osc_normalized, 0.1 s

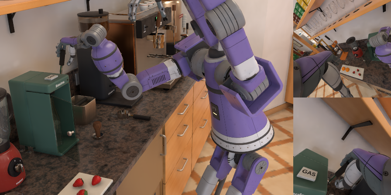R 578 -369 396, 24 -43 -87, 42 -76 49, 48, tips 15 16 124, 21 78 125, 4 81 126, -12 78 122. L 355 26 611, 0 0 -100, -100 0 0, 96, tips 15 12 123, 21 -106 124, 4 -106 125, -13 -107 122. Camera 828 1098 793, -37 -85 -38, -91 40 -3

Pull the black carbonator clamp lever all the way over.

[-0.044, 0.046, -0.035, -0.103, -0.057, 0.004, 0.03, 0.000, 0.000, 0.000, 0.000, 0.000, 0.000, 0.000, -0.009, -0.003, 0.000, 0.000, 0.000, 0.000, 0.000, 0.000, 0.000, 0.000, 0.000, -1.00, 0.000, 0.000, 0.000, 0.000, 0.000, 0.000, 0.000, 0.000, 0.000, 0.000, 0.000, 0.000]
